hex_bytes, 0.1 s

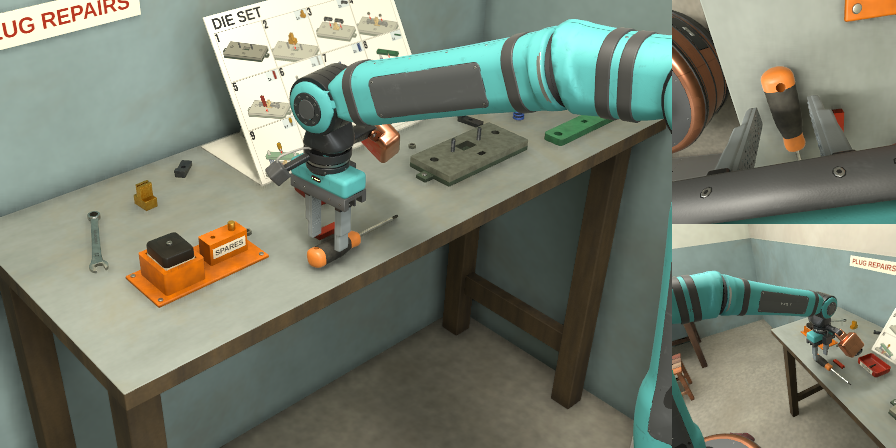R -9 755 1151, 0 100 -1, -72 0 69, 46. Base. Camera 801, 0 54 84, 100 0 0

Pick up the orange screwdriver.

7FF802851800800800961800800800
